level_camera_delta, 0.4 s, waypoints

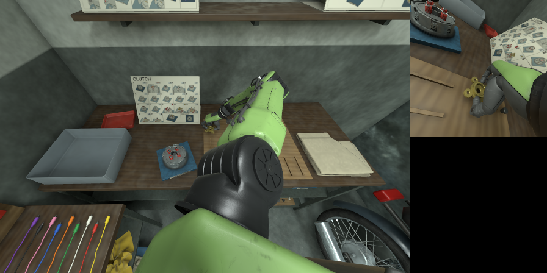R 34 661 572, -2 100 -1, -98 -1 21, 24, tips 16 20 107, 17 73 108, 7 45 63, -10 43 55. Base. Head -66 52. Camera 697, 0 79 61, 100 0 0

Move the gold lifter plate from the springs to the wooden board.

R526513505502510499485t500505499i501494498r500500500
